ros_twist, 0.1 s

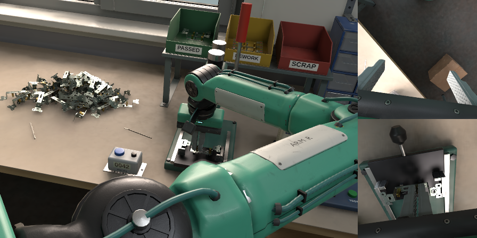R 466 -663 65, 13 -13 -98, 70 71 0, 4. L 578 -28 415, 0 0 -100, 0 100 0, 110. Camera -126 -151 631, 68 -51 -53, -56 -83 7

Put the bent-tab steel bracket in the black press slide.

right_twist: {linear: {x: -0.005, y: 0.000, z: -0.019}, angular: {x: 0.00, y: 0.00, z: 0.00}}
right_gripper: {position: 0.000}
left_twist: {linear: {x: 0.000, y: 0.000, z: 0.000}, angular: {x: 0.00, y: 0.00, z: 0.00}}
left_gripper: {position: 0.110}
